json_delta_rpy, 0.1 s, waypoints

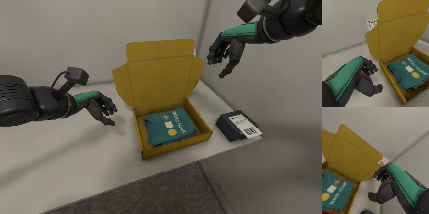R 466 -234 326, 23 3 -97, 97 10 23, 46, tips 15 16 124, 21 77 125, 4 78 125, -13 78 122, -27 80 110. L 440 100 185, 2 -47 -88, -100 -7 1, 41, tips 15 -19 124, 21 -75 125, 4 -75 125, -13 -75 122, -27 -77 110. Base. Head -9 34. Camera 153 -13 477, 72 -12 -68, -15 -99 2

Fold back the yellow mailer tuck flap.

{"right": {"position": {"x": 40.3, "y": 58.1, "z": 41.7}, "rotation": {"roll": 0.6, "pitch": -4.6, "yaw": 1.3}, "grip": 0.50, "thumb": {"thumb_x": 0.2, "thumb_y": -0.2, "thumb_z": 0.0}, "index": {"index_x": 0.0, "index_y": 1.2, "index_z": 0.0}, "middle": {"middle_x": 0.0, "middle_y": 1.2, "middle_z": 0.0}, "ring": {"ring_x": 0.0, "ring_y": 0.7, "ring_z": 0.0}, "little": {"little_x": 0.2, "little_y": 0.3, "little_z": 0.0}}, "left": {"position": {"x": -0.2, "y": 0.5, "z": -0.2}, "rotation": {"roll": -0.1, "pitch": 0.0, "yaw": 0.0}, "thumb": {"thumb_x": -0.7, "thumb_y": -0.5, "thumb_z": 0.0}, "index": {"index_x": 0.0, "index_y": -0.2, "index_z": 0.0}, "middle": {"middle_x": 0.0, "middle_y": 0.4, "middle_z": 0.0}, "ring": {"ring_x": 0.0, "ring_y": -0.1, "ring_z": 0.0}, "little": {"little_x": 0.1, "little_y": 0.1, "little_z": 0.0}}, "base": {"forward": 0.1, "left": -0.1, "turn_left": 0.0}, "head": {"pan": 0.5, "tilt": 0.2}}
